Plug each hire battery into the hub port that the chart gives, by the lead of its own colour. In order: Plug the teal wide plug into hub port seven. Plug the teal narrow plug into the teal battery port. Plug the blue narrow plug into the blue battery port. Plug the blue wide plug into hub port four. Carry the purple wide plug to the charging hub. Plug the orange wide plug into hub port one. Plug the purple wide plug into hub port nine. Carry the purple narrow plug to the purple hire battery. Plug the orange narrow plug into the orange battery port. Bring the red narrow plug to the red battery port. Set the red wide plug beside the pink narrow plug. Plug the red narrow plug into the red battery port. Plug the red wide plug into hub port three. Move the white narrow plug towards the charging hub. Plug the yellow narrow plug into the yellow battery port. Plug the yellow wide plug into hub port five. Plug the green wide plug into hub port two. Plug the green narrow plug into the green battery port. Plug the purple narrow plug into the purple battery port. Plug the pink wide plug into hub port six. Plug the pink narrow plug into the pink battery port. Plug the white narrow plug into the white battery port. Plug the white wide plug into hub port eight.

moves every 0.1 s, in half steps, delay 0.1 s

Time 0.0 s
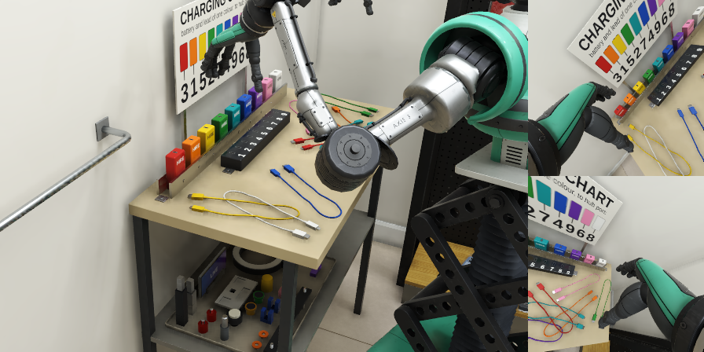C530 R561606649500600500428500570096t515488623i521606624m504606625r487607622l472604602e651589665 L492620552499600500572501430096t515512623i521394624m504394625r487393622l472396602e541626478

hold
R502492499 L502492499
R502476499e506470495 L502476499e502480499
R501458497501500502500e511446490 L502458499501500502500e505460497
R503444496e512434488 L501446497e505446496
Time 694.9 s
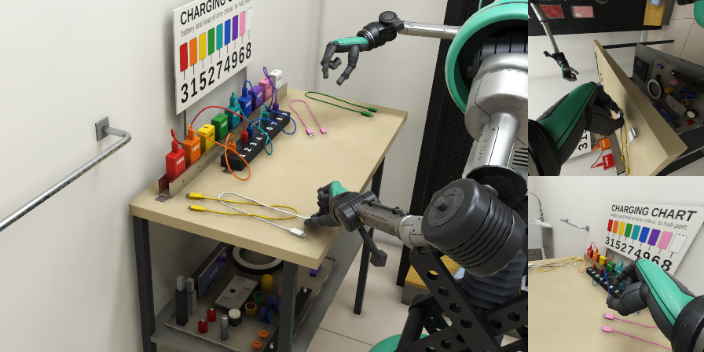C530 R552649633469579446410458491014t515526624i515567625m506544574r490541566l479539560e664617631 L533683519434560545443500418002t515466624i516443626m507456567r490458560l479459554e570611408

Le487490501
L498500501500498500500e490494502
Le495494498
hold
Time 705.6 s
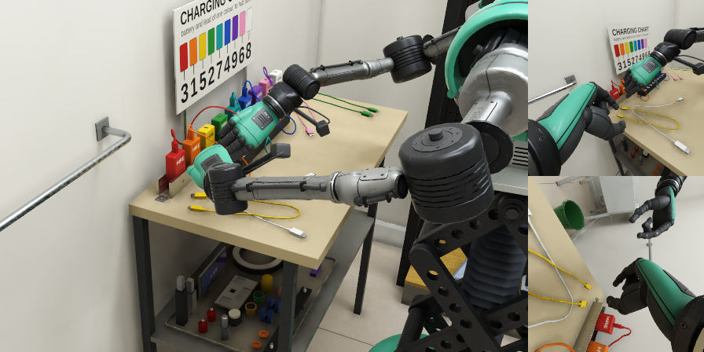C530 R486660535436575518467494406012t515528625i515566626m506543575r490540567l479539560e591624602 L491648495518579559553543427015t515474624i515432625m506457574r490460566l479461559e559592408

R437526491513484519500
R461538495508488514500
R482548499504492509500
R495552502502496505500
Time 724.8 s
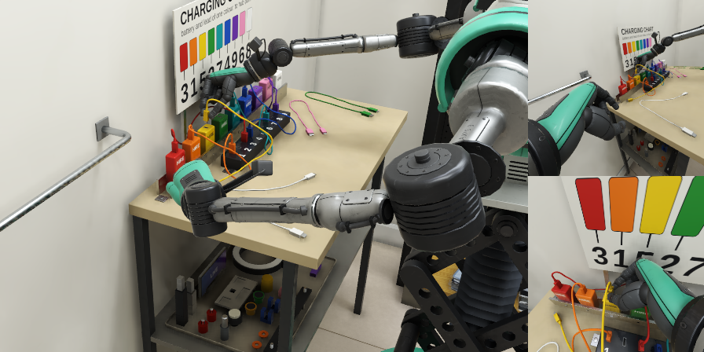C530 R474658592464579450413490547001t516535625i516557626m507545562r490543556l478541550e597614612 L484648481518578560553543427015t515474624i515432625m506457574r490460566l479461559e552592394

R500504500517490499500
R500502500511492500500
hold
hold
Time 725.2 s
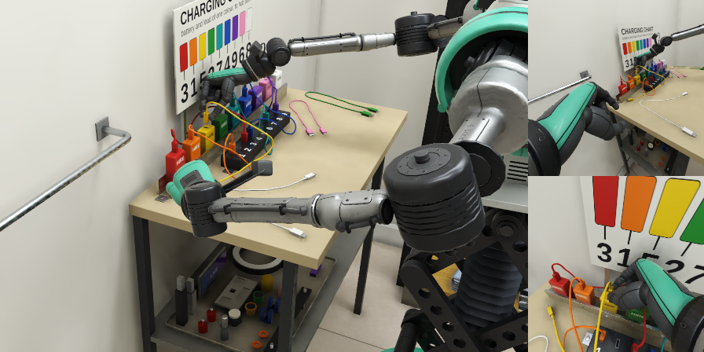C530 R474659592467583456410486541001t516535625i516557626m507545562r490543556l478541550e596613611 L483648481518578560553543427015t515474624i515432625m506457574r490460566l479461559e552592394

Rt500515495i503485494
hold
hold
hold
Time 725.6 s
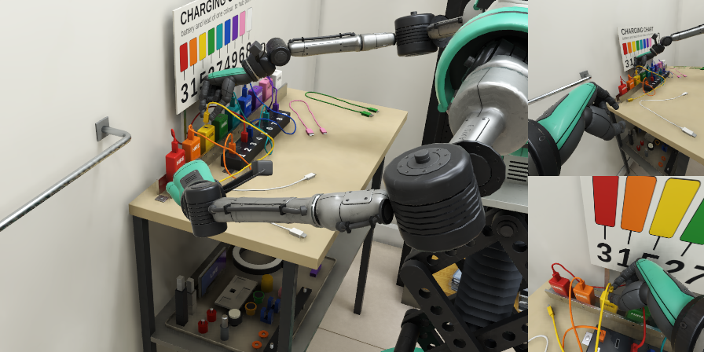C530 R474659592467583456410486541001t514535625i517557626m507545562r490543556l478541550e596613611 L484648481518578560553543427015t515474624i515432625m506457574r490460566l479461559e552592394

hold
hold
hold
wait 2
R502502499498504495500
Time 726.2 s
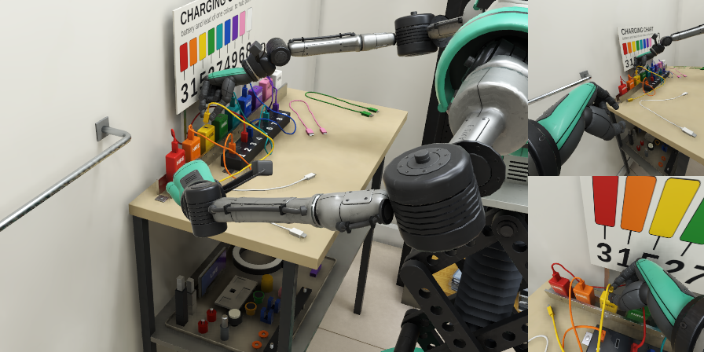C530 R474659592467583456410486541001t514535625i517557626m507545562r490543556l478541550e596613611 L484648481518578560553543427015t515474624i515432625m506457574r490460566l479461559e552592394

R502506499497508488500
R502508499
R500510500
R501510497500498500500t504515496
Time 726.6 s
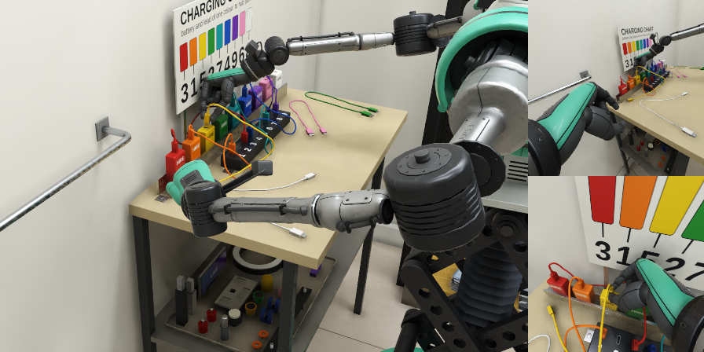C530 R475660592470584456411491544001t514535625i517557626m507545562r490543556l478541550e595612611 L484648481518578560553543427015t515474624i515432625m506457574r490460566l479461559e552592394

R499508498500496500500
R500512500500494500500t503517494i502482493m500500501
R501514502499494498500t503520493i503480492
R503516501499496498500t502522491i504477490
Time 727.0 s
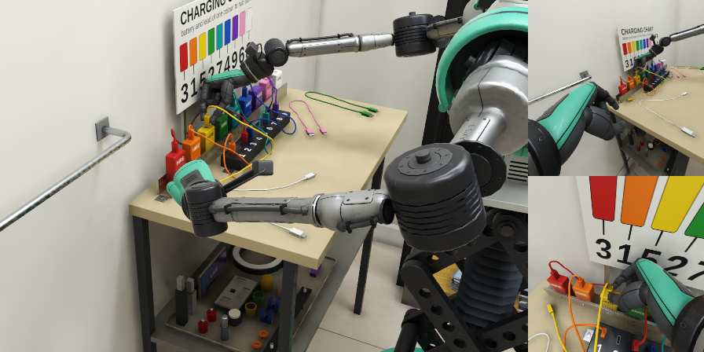C530 R474661592471584455410491542001t515535625i516557626m507545562r490543556l478541550e594613610 L484648481518578560553543427015t515474624i515432625m506457574r490460566l479461559e552592394

R501516497t502524490i503474488
R501512497502498499500t503527489i501472487
Rt504528488i505471486
hold
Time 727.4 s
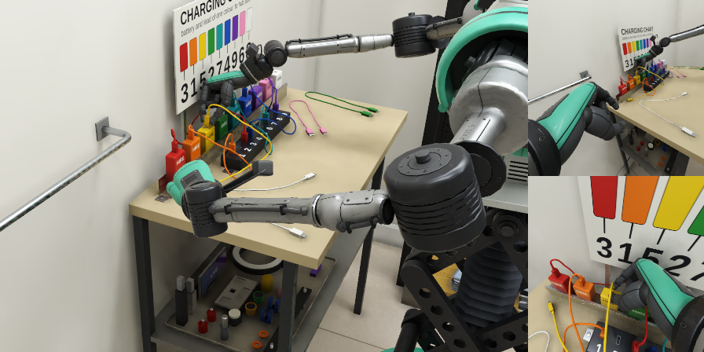C530 R474662592471584454409491540000t514536624i516557626m507545563r490543556l478541550e594613610 L484648481518578560553543427015t515474624i515432625m506457574r490460566l479461559e552592394

hold
R503512501499500498500
hold
hold
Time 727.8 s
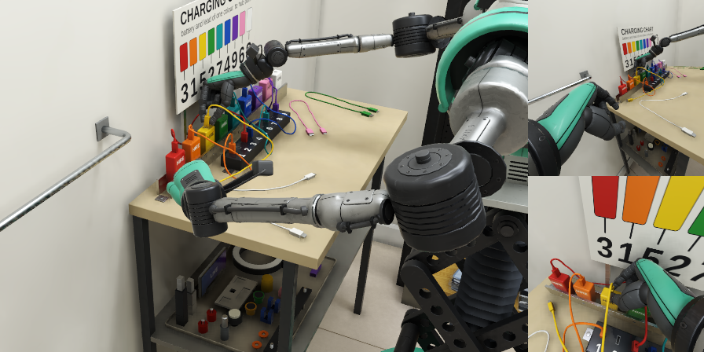C530 R474662592471584454409491540000t514536624i517557626m507545563r490543556l478541550e594613610 L484648481518578560553543427015t515474624i515432625m506457574r490460566l479461559e552592394

hold
R502506499
R502498499
R503488501501506497500
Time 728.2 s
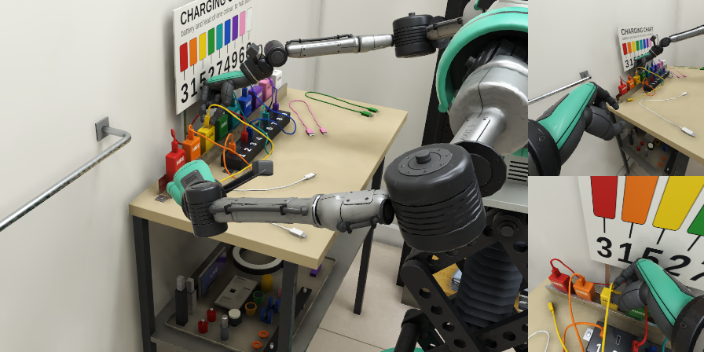C530 R475662592471584454409491540000t514536624i517557626m507545563r490543556l478541550e594613610 L484648481518578560553543427015t515474624i515432625m506457574r490460566l479461559e552592394

R501478502502512499500
R501480502t505525490i504474488
Rt504517494i502482493m500500499
Rt505513496i502485495
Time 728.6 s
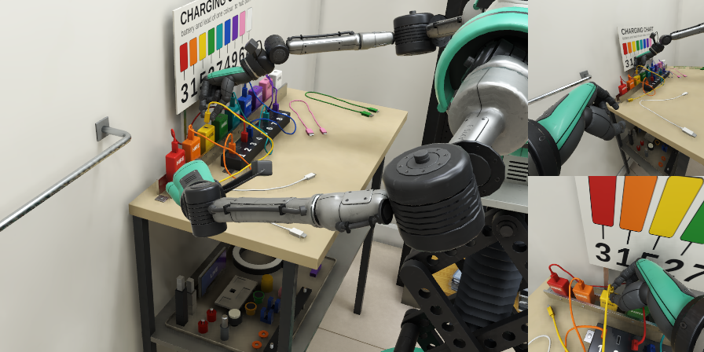C530 R475659592470585456411491545000t511536624i517557626m507545563r490543556l478541550e595612611 L484648481518578560553543427015t515474624i515432625m506457574r490460566l479461559e552592394

hold
Rt504514496
hold
hold
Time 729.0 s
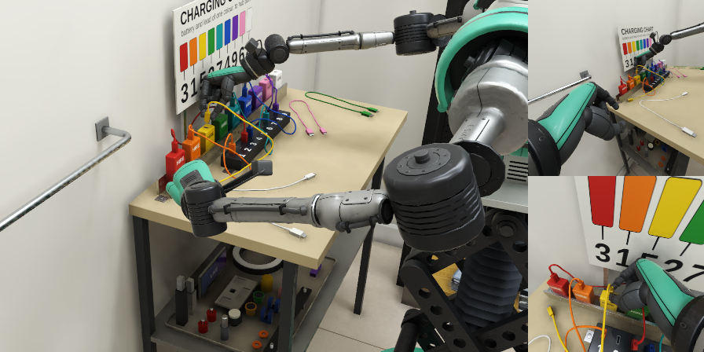C530 R475659592470585456411491545001t512535625i517557626m507545562r490543556l478541550e595612611 L483648481518578560553543427015t515474624i515432625m506457574r490460566l479461559e552592394

hold
hold
R501504497497510499500
R500508496497516499500
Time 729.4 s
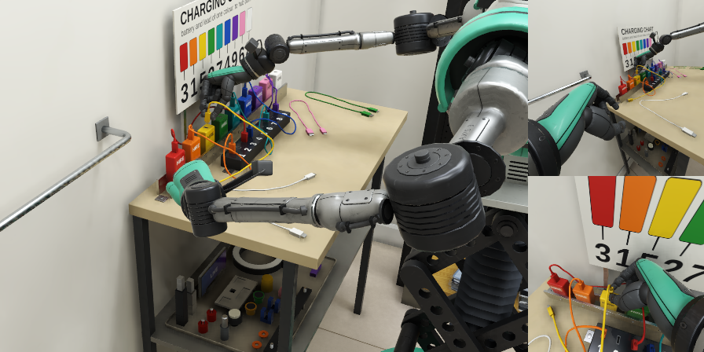C530 R475659592469584456411491545001t512535625i517557626m507545562r490543556l478541550e595612611 L483648481518578560553543427015t515474624i515432625m506457574r490460566l479461559e552592394

R501510497497512499500
R500508500
R499510498500498500500
R499510498500494500500
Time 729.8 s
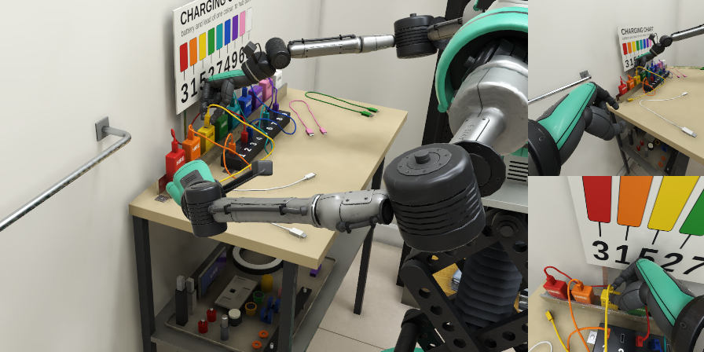C530 R474661592467584457415493552001t512535625i517557626m507545562r490543556l478541550e595614610 L484648481518578560553543427015t515474624i515432625m506457574r490460566l479461559e552592394

R501508502500494500500
R502510504500494500500t503518494i502483493m500500501
R501512502t503521493i502480492
R502514499502498499500t503523491i503478490
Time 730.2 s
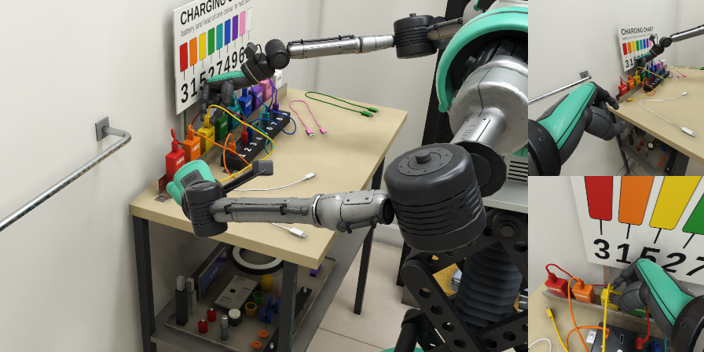C530 R474661592468584455413492548001t513535625i517556626m507545562r490543556l478541550e595614610 L484648481518578560553543427015t515474624i515432625m506457574r490460566l479461559e552592394

R501514497501498497500t505526490i505475489
Rt505528489i505472487
Rt506529488i506471486
hold
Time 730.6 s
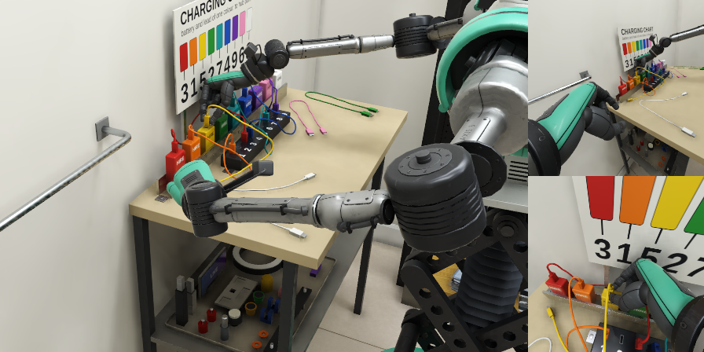C530 R474661591468584455412492547000t513536624i516557626m507545563r490543556l478541550e595613610 L484648481518578560553543427015t515474624i515432625m506457574r490460566l479461559e552592394

hold
hold
hold
R502504499
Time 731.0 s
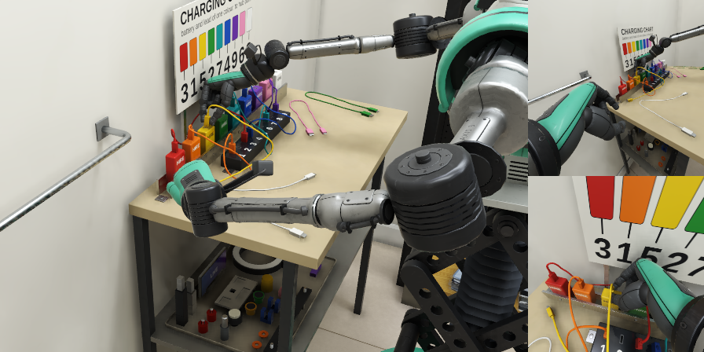C530 R474662591469584455412492547000t512535625i516557626m507545563r490543556l478541550e595614610 L484648481518578560553543427015t515474624i515432625m506457574r490460566l479461559e552592394

R502498499
R501486502500506500500
R501476502500512500500e504490509
R503480501t506526490i505474488
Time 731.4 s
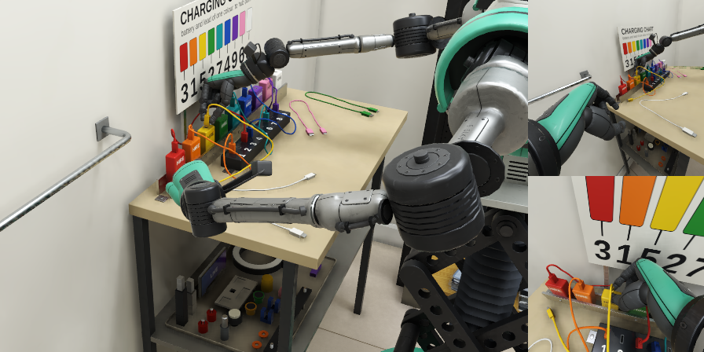C530 R474660592468584456414493550000t512535624i516556626m507545563r490543556l478541550e595613610 L483648481518578560554543427015t515474624i515432625m506457574r490460566l479461559e552592394

Rt505518494i503482493m500500499
Rt505515496i503485495
hold
Rt504515495
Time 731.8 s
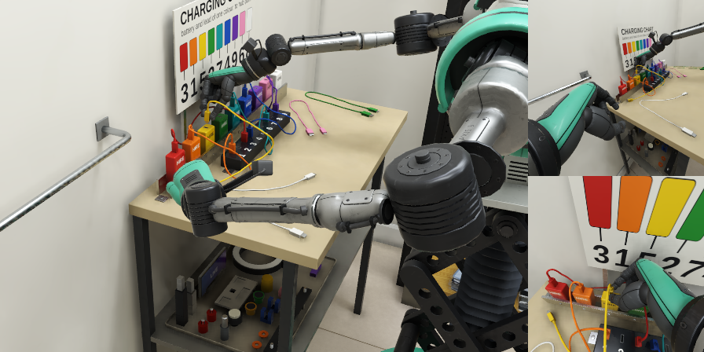C530 R475658592467584457415493552001t513535625i517557626m507545562r490543556l478541550e595612611 L484648481518578560553543427015t515474624i515432625m506457574r490460566l479461559e552592394

R500498500
hold
hold
hold
R500506500499506498500
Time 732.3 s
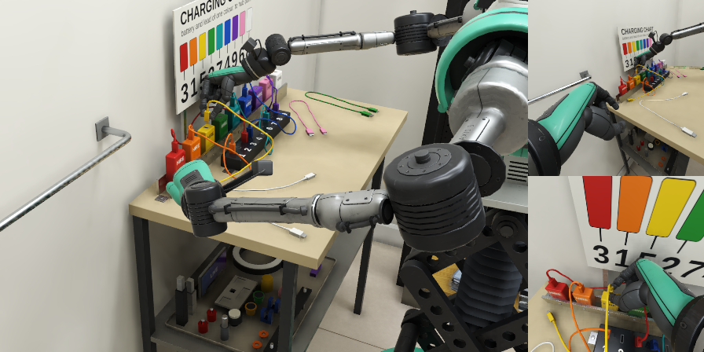C530 R474658592467584457415493552001t513535625i518557627m507545562r490543556l478541550e595612611 L484648481518578560553543427015t515474624i515432625m506457574r490460566l479461559e552592394

R500512500500510496500
R502514499
R500510500
R499510498500496500500
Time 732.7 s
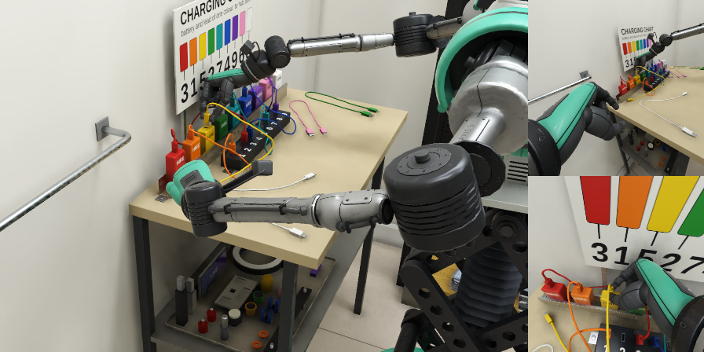C530 R474660592466585459417494555001t513535625i518557627m507545562r490543556l478541550e595613611 L483648481518578560553543427015t515474624i515432625m506457574r490460566l479461559e552592394

R498510496500494500500
R501510502500494500500
R502510504500494500500t504518494i502482492m500500501
R502512504t504520493i502479491
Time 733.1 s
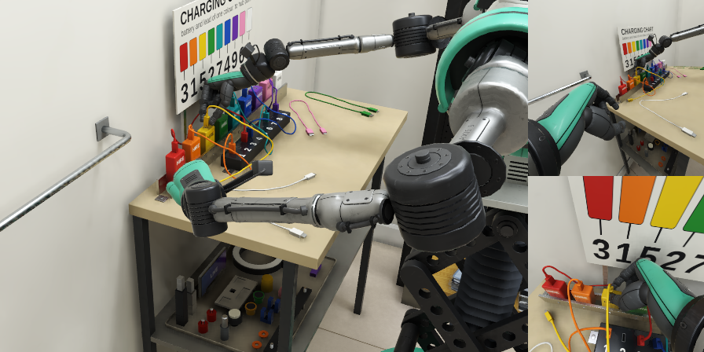C530 R474661591467584458415494553001t513535625i518557627m507545562r490543556l478541550e594613610 L484648481518578560553543427015t515474624i515432625m506457574r490460566l479461559e552592394

R500512500499498498500t504523492i502477490
Rt504526490i501475488
Rt505528489i504472487
Rt506529488i505471486
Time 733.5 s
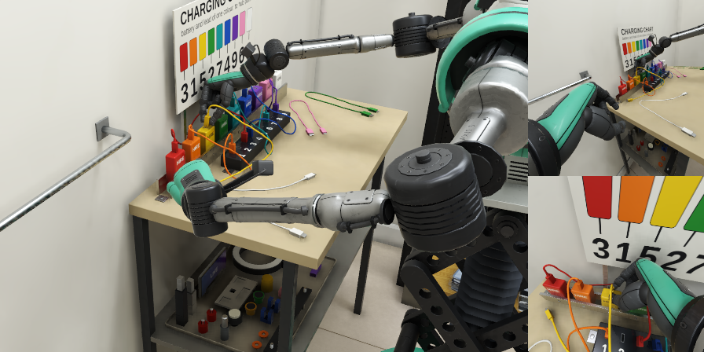C530 R474662592468584456414494551001t513535625i517556626m507545563r490543556l478541550e594613610 L484648481518578560553543427015t515474624i515432625m506457574r490460566l479461559e552592394

R502510499
Rt506529488
hold
hold
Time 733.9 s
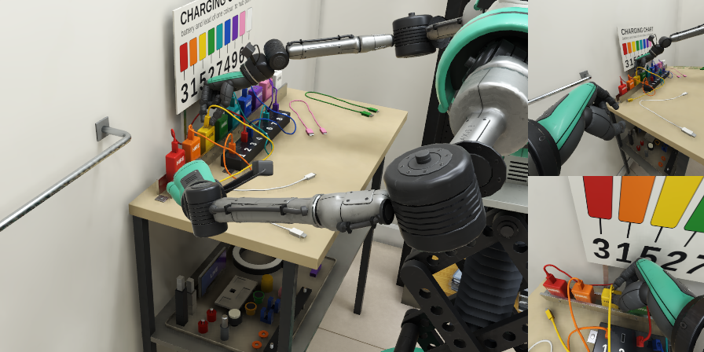C530 R474662591468584456414494551000t512535625i516556626m507545563r490543556l478541550e594613610 L484648481518578560553543427015t515474624i515432625m506457574r490460566l479461559e552592394

R501506497501502497500
R500504496502504499500
R498506495500502500500
R498512496499498498500
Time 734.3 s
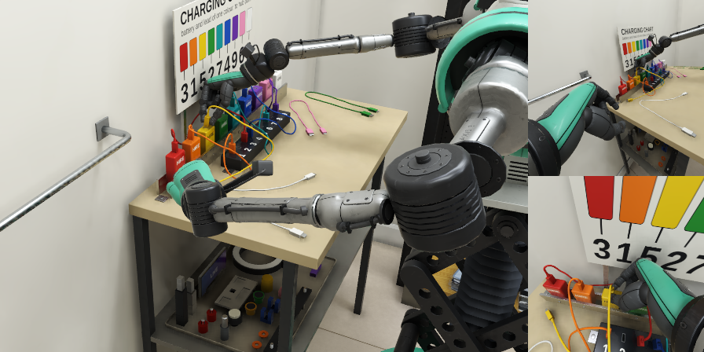C530 R474662591468584457415494552000t512535625i516556626m507545563r490543556l478541550e594613610 L484648481518578560553543427015t515474624i515432625m506457574r490460566l479461559e552592394

R500514500499496498500
R501514502501496497500
R502516499
R500518496
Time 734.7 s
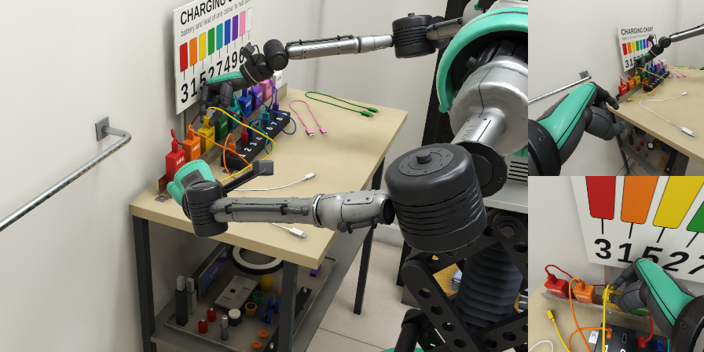C530 R474662591468584456414494551000t512535625i516556626m507545563r490543556l478541550e594613610 L484648481518578560553543427015t515474624i515432625m506457574r490460566l479461559e552592394

R501518497499498498500
R503518501
hold
R502518499
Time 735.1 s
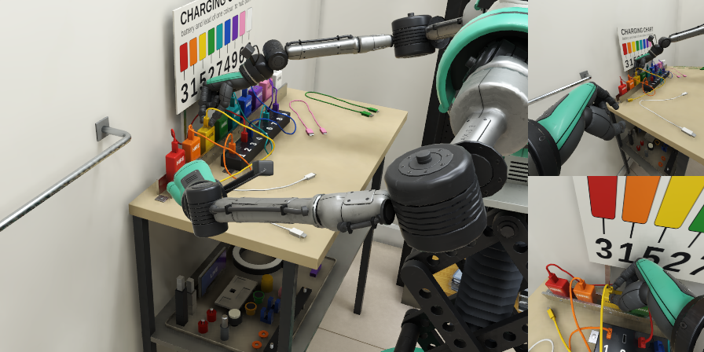C530 R474662591469584456413494549000t512535625i516556626m507545563r490543556l478541550e594613609 L484648481518578560553543427015t515474624i515432625m506457574r490460566l479461559e552592394

hold
R502518499
hold
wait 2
R502508499
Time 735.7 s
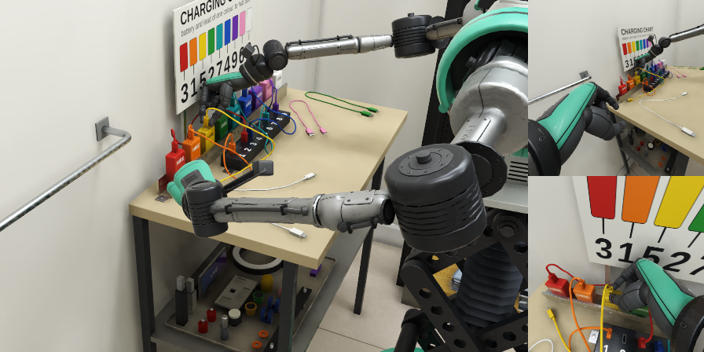C530 R474662591469584456413494549000t512535625i516556626m507545563r490543556l478541550e594613609 L484648481518578560553543427015t515474624i515432625m506457574r490460566l479461559e552592394

R503498501501502497500
R503488503502508499500
R504478505500514500500
R504480505t506523492i504478491m500500499
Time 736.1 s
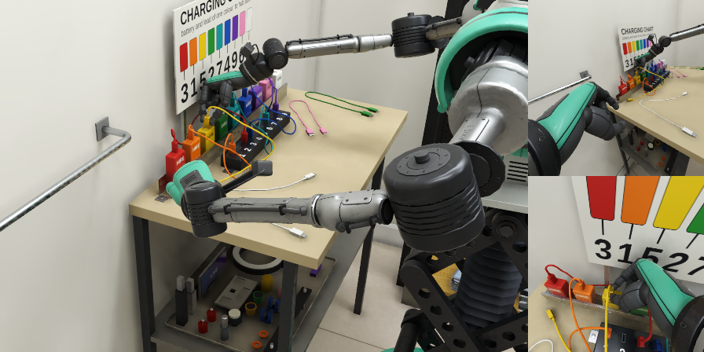C530 R474661591469585457414494552000t511535625i516556626m507545563r490543556l478541550e594613610 L483648481518578560554543427015t515474624i515432625m506457574r490460566l479461559e552592394

R502490504500504500500t505515496i502485495
hold
hold
Rt504516495
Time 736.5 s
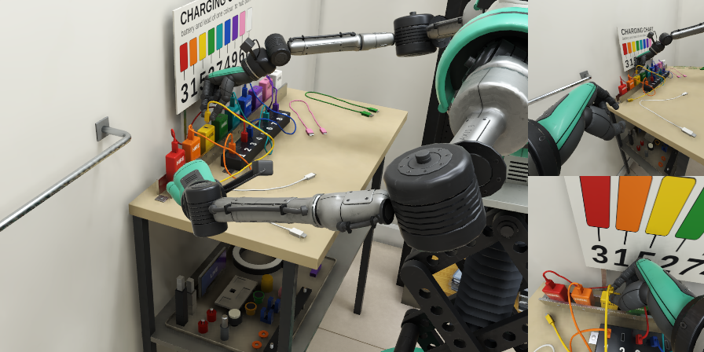C530 R474659592466585459417494556001t512534625i516556626m507545562r490543556l478541550e595613611 L484648481518578560553543427015t515474624i515432625m506457574r490460566l479461559e552592394

hold
R502498499
hold
hold
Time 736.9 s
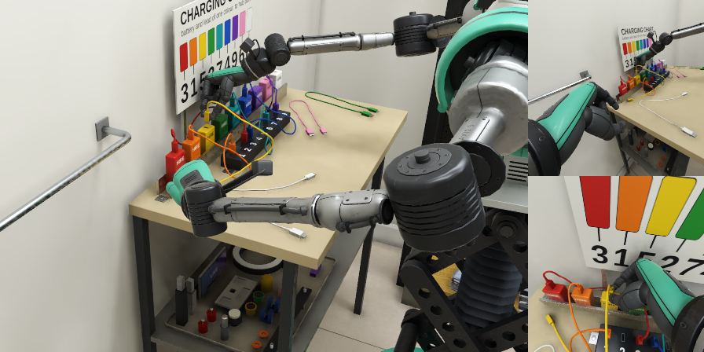C530 R474658592466585459417494555001t512534625i516556627m507545562r490543556l478541550e595613611 L484648481518578560553543427015t515474624i515432625m506457574r490460566l479461559e552592394

R500506500496494506500
R499512498494488511500
R502512499495492509500t503517494i503483493m500500501
R502508499t503516495i503485494
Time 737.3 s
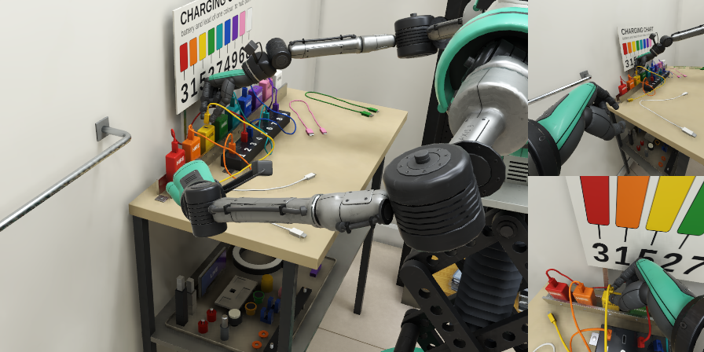C530 R474660591465582455415492551001t512534625i516556626m507545562r490543556l478541550e596614611 L483648481518578560553543427015t515474624i515432625m506457574r490460566l479461559e552592394

R503506501
R503502501500498500500
R502500504
R500500504
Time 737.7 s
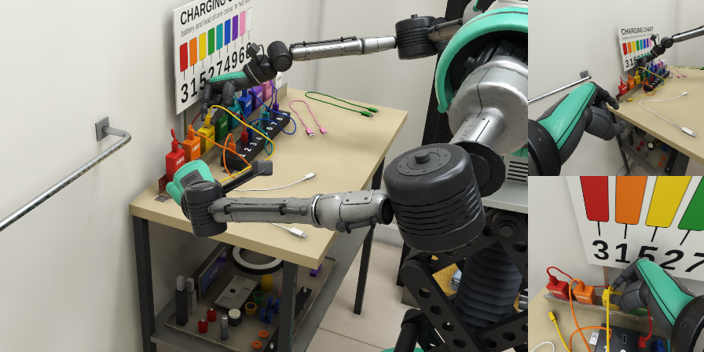C530 R475661591465581454414491551001t511534625i517556626m507545563r490543556l478541550e597614611 L483648481518578560553543427015t515474624i515432625m506457574r490460566l479461559e552592394

R496500502
Rt505516495
R497500497
hold
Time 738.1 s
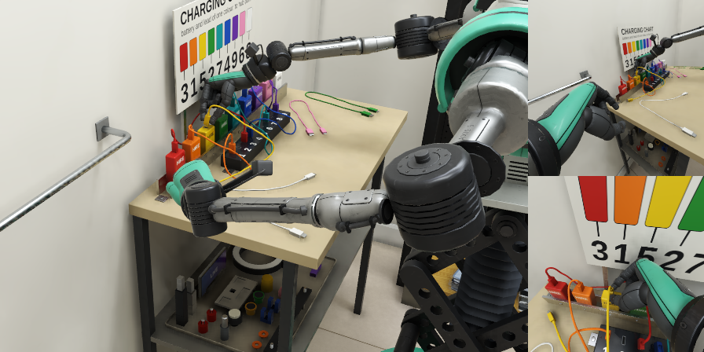C530 R474661592465581454414491551001t511534625i517556626m507545563r490543556l478541550e596614611 L483648481518578560553543427015t515474624i515432625m506457574r490460566l479461559e552592394

R500500496
hold
R503500497
R504500498
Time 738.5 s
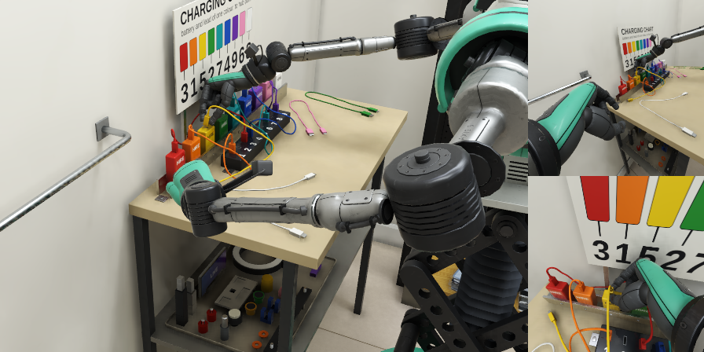C530 R474661591465581454414491551001t511534625i517556626m507545563r490543556l478541550e596614610 L484648481518578560553543427015t515474624i515432625m506457574r490460566l479461559e552592394

R504500500
R503500501500498500500
R501502502
R496504502500496500500
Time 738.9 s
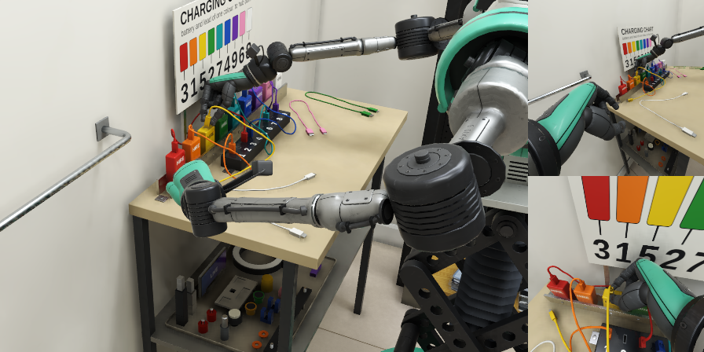C530 R475661591465581454414491550001t511534625i517556626m507545563r490543556l478541550e596614611 L484648481518578560553543427015t515474624i515432625m506457574r490460566l479461559e552592394

R497508503500494500500
R500510504t505517495i502484494
R501510502500496500500t504520493i502481492
R501510497t505523492i503479491
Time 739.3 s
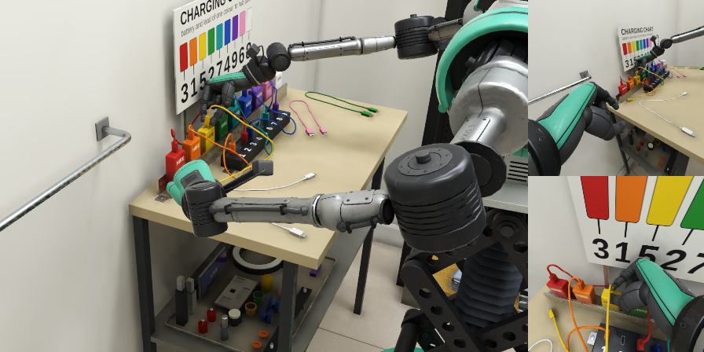C530 R474662592466581452412491547001t512534625i517556626m507545563r490543556l478541550e596614611 L484648481518578560553543427015t515474624i515432625m506457574r490460566l479461559e552592394

Rt505526490i504476489e496494500
Rt505528489i505474488
Rt506530487i506472486
hold
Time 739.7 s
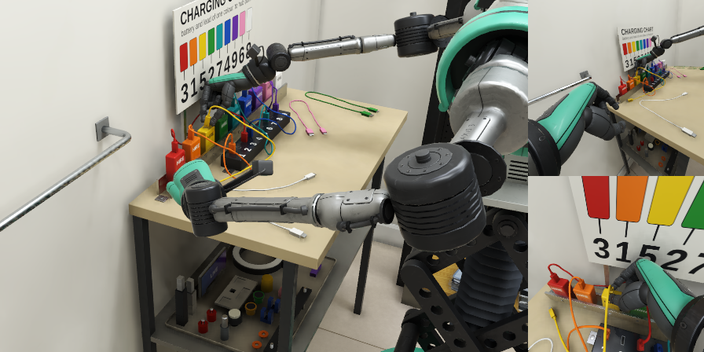C530 R474662591466581452412491546001t512534625i517555626m507545563r490543556l478541550e596613611 L484648481518578560553543427015t515474624i515432625m506457574r490460566l479461559e552592394

hold
hold
R498508495
R497508493
